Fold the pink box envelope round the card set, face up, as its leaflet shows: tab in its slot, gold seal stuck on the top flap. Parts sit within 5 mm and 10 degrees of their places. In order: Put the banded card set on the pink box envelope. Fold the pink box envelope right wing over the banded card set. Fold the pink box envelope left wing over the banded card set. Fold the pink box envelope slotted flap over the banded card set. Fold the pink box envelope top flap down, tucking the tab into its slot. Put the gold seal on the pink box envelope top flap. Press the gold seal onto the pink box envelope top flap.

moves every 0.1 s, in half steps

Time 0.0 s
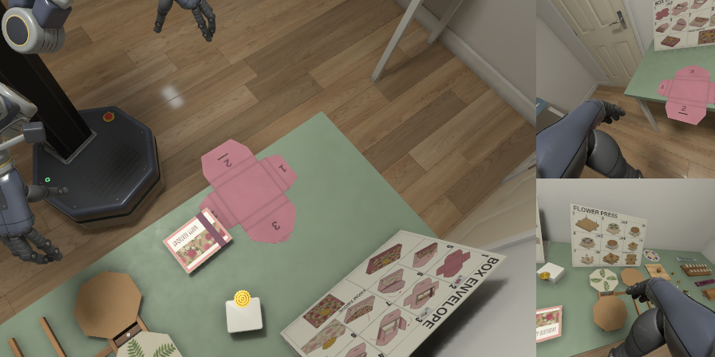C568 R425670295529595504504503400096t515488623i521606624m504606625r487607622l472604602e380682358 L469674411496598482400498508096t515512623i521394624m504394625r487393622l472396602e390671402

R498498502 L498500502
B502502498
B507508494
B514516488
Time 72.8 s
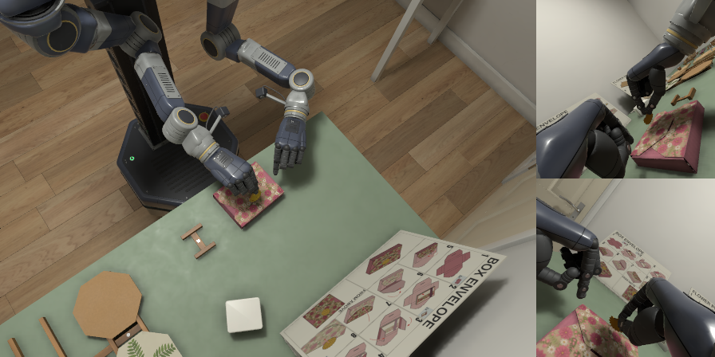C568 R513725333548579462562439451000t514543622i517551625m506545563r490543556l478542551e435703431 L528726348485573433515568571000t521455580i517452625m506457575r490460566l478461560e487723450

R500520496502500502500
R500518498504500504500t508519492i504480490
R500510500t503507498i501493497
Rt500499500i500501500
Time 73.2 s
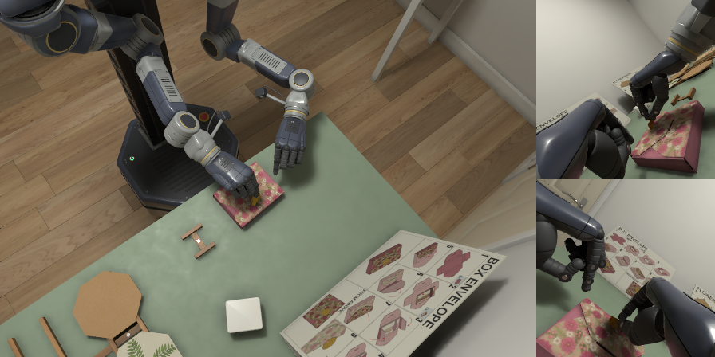C568 R513728332546581464564441450000t514542623i517551625m506545563r490543556l478542551e436703430 L528726348485573433515568571000t521455580i517452625m506457575r490460566l478461560e487723450

Rt500498500i500502500
Rt501497500i500503500
Rt500496500i499504500
Rt501491501i499508500m500498503r500498504l501498502
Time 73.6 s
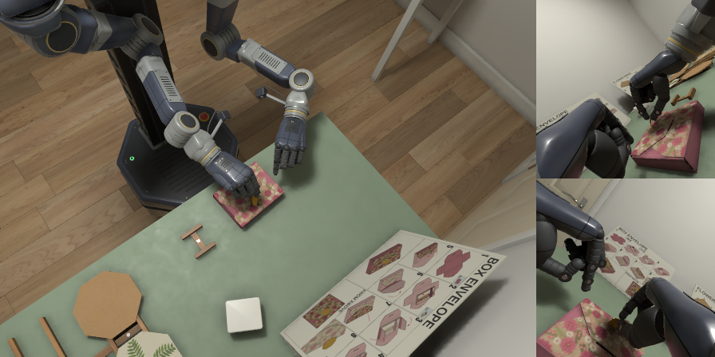C568 R513728332546581464564441450000t514538623i516556625m506545563r490543556l478542551e436703430 L528726348485573433515568571000t521455580i517452625m506457575r490460566l478461560e487723450

Rt501489501m500499507r500499503l500499503
Rt501490501m500500505r500498506l500498506
Rt501493501i499503501m500500503r500499504
Rt501496501m500500502l500500503
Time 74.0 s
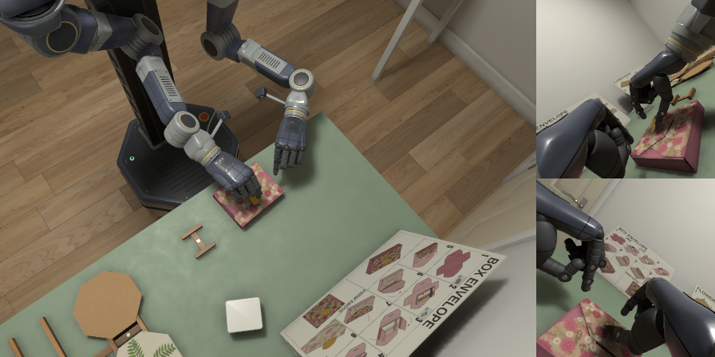C568 R513728332546581464564441450011t515527624i515563626m506543569r490540562l478539557e436703430 L528726348485573433515568571000t521455580i517452625m506457575r490460566l478461560e487723450

Rm500500502r500500502l501500502
Rt500497501i500502500m500500502r500500502
R502498500504500504500t500498500m500500502r500500502
R504498496507500511500t500496500i500504500m500500502r500500502l500500501
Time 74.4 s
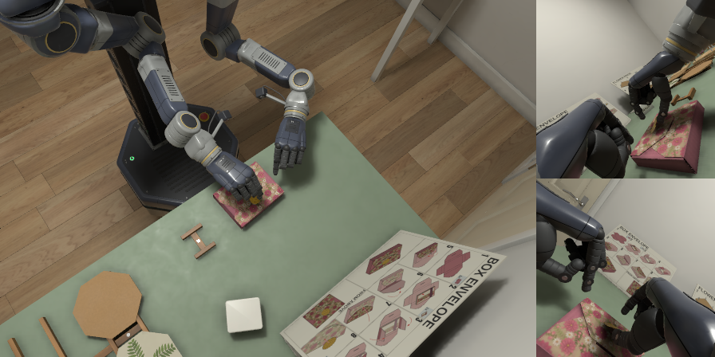C568 R514728332544583466565444449015t515524625i515565626m506543572r490540564l479539559e438702430 L528726348485573433515568571000t521455580i517452625m506457575r490460566l478461560e487723450

R506498495514500519500m500500502r500500502
R504500496520500526500t500497500i500504500m500500502e598418498
R504502496522500528500t500497499i500504499
R504506496524500530500i500503500
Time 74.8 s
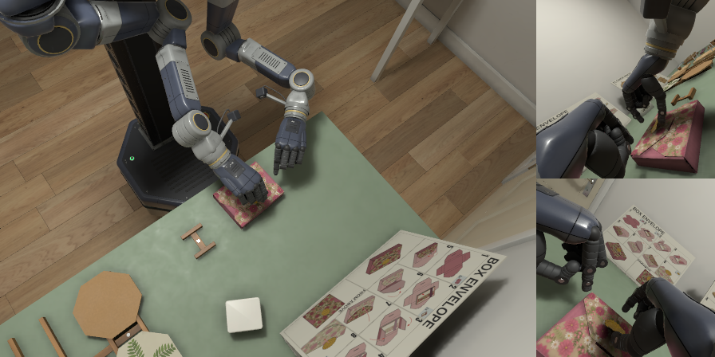C568 R515729332527594479574466442021t515520624i515569625m506543574r490540566l478539559e457686430 L529726348485573433515568571000t521455580i517452625m506457575r490460566l478461560e487722450

R502508496523500532500
R500506498522500528500
R498502500513500517500t500501500e534456479
hold
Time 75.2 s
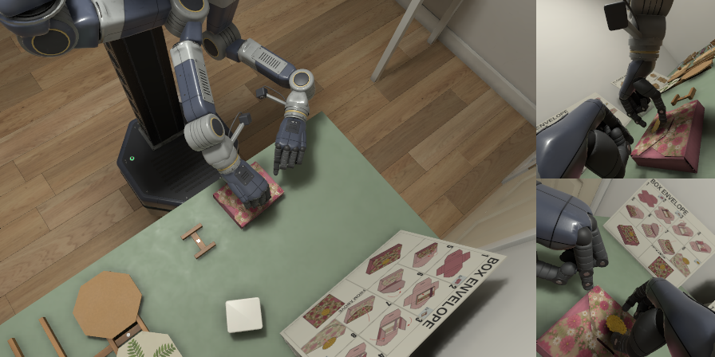C568 R515730332511599492578486439022t515520624i515571626m506543574r490540566l478539559e469672424 L529726348485573433515568571000t521455580i517452625m506457575r490460566l478461560e487723450

Rt500502500
hold
hold
Rt499501501
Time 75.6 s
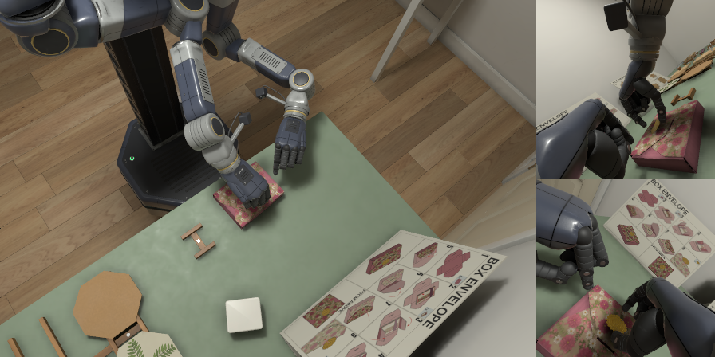C568 R515730332511599491578486439021t515521624i515571626m506543574r490540566l478539559e469672424 L528726348485573433515568571000t521455580i517452625m506457575r490460566l478461560e487723450

Rt499502501
hold
hold
hold
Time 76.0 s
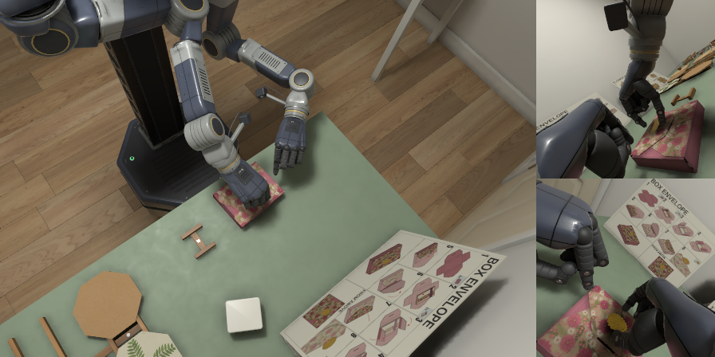C568 R515730332511599491578486439019t515523625i515571626m506543574r490540566l478539559e469672424 L528726348485573433515568571000t521455580i517452625m506457575r490460566l478461560e487723450

hold
R496498500 L487502487
R494498499t500500499 L476504472
L467506461
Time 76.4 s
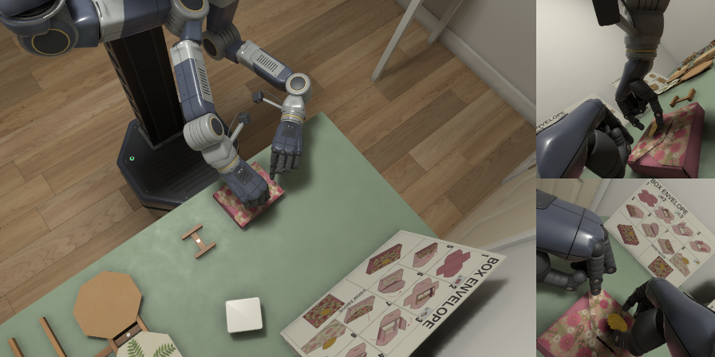C568 R514730332511599491578486439019t515523625i515571626m506543574r490540566l478539559e469672424 L526726345485573433515568571000t521455580i517452625m506457575r490460566l478461560e487723449

R496500500t501499499 L462508455
R496502500502500500500 L464508457
R496504500504500502500 L467508461
R498504502 L474510472500500498500
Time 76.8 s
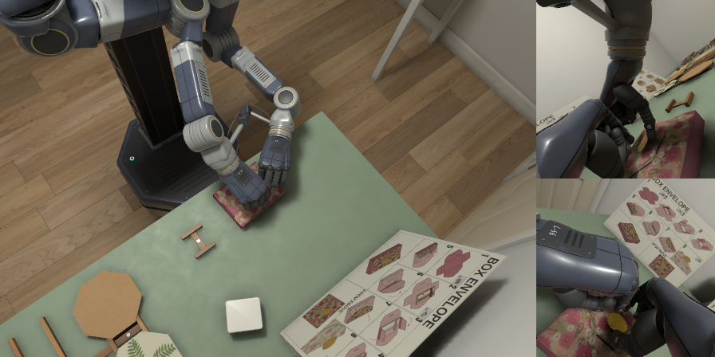C568 R514731331510599493578488439020t515522624i515571626m506543574r490540566l478539559e470672423 L518729335485573433515568571000t521455580i517452625m506457575r490460566l478461560e487722447

R498504502502500502500t500499501 L483512483
R498502504502500502500 L491514491
L494516498
R502498504 L496514500m499499500
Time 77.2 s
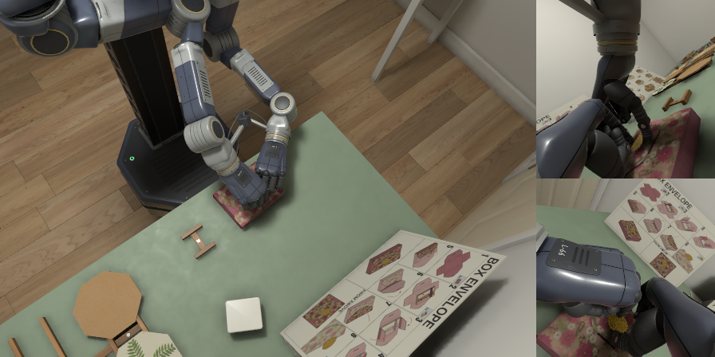C568 R514732331508599494578490438021t515521625i515571626m506543574r490540566l478539559e470671422 L517732333486573433516568571000t521455580i517452625m507457574r490460566l478461560e487722447

Rt500501500i500499499 L498514500
L498512500
L498510500
Li500501500
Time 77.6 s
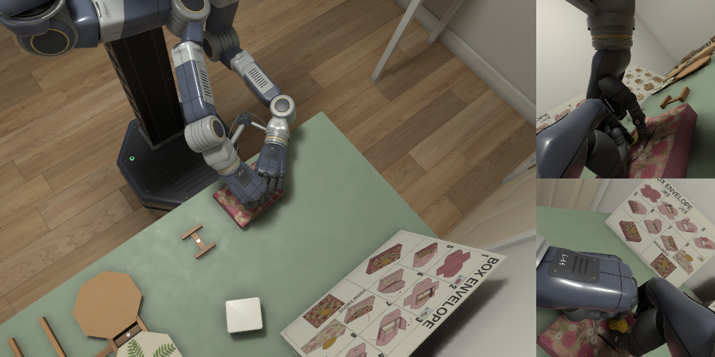C568 R514732332509599494578489438019t515522625i515570625m506543574r490540566l478539559e470671422 L516734333486573433516569571000t521455580i517451625m506456574r490460566l478461560e487722447

Ri500501501
L498506500m501500500
Rt499495499i499505500 Li500502499
Rt499484499i499513500
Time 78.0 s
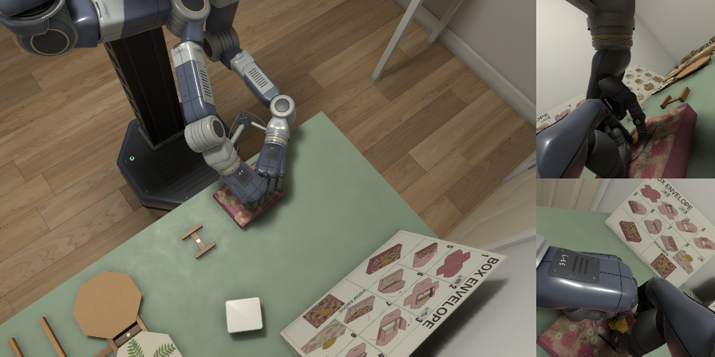C568 R514732332509599494578489438023t515521624i515574625m506543574r490540566l478539559e470671422 L516734333486573433516569571000t521455580i517452625m506456574r490460566l478461560e487722447

Rt500477499i500517500 Li500501500
Rt500476499 Li500501500
Rt499480498 Li500499500
Rt500499500 Li500501500
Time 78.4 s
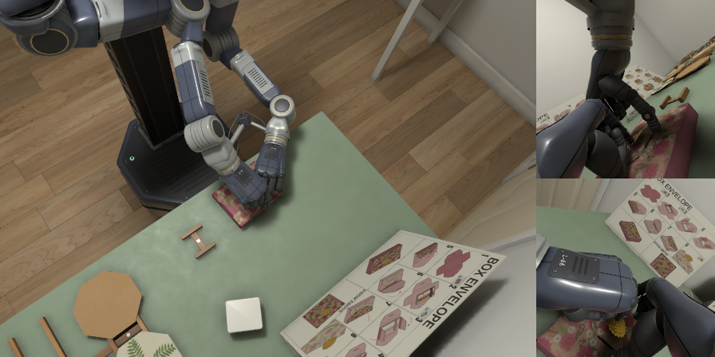C568 R514731332509599494578489438056t515495623i515589626m506543574r490540566l478539559e470671422 L516734333486573433516569571000t521456580i517451625m507456574r490460566l478461560e487722447

Rt500507501
Rt500508502
Rt500505501
hold
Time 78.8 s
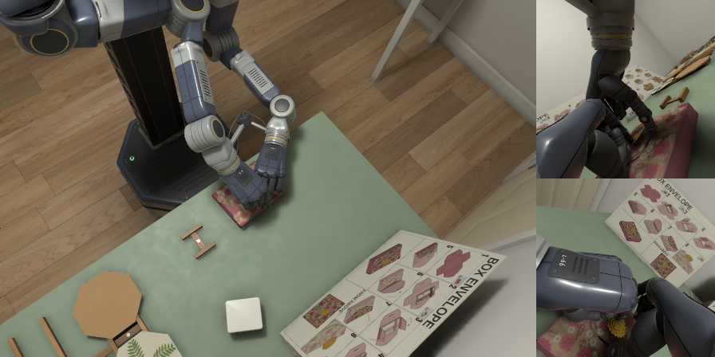C568 R514732332509599494578489438047t515504625i515589626m506543574r490540566l478539559e470671422 L516734333486573433516569571000t521456580i517451625m507456574r490460566l478461560e487722447

Li500502499
Li500503499
Li501503499
hold
